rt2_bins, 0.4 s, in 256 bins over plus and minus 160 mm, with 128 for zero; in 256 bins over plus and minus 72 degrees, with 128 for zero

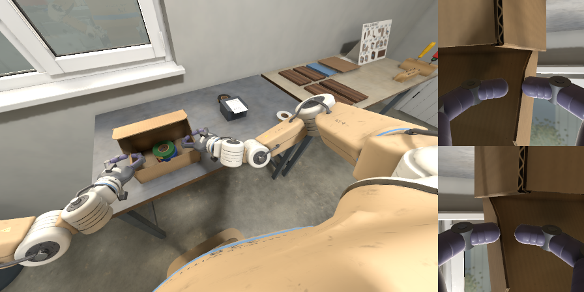R 517 -111 113, 88 32 -35, -34 94 0, 12, tips 0 -18 129, 0 11 129. L 517 103 114, 88 -32 -34, 34 94 -1, 11, tips 0 18 128, 0 -10 129. Base. Head -27 50. Camera 97 -35 537, 57 -29 -77, -45 -89 0

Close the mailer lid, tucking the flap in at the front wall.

0 89 118 130 125 136 153 210 128 126 129 128 134 129 89 137 130 132 136 103 212 128 131 129 128 121 129 128 128 128 128 128
